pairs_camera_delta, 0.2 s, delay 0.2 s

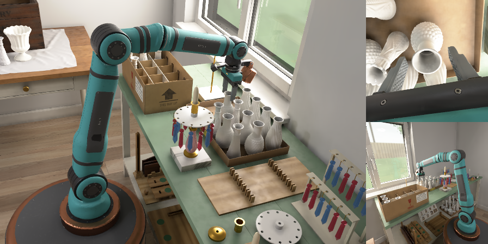R 208 -126 1698, -6 83 55, -36 -53 77, 69. Base. Camera 962, 6 -83 -55

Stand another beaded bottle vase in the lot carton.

position x=+0 y=+0 z=+0 grip=-32
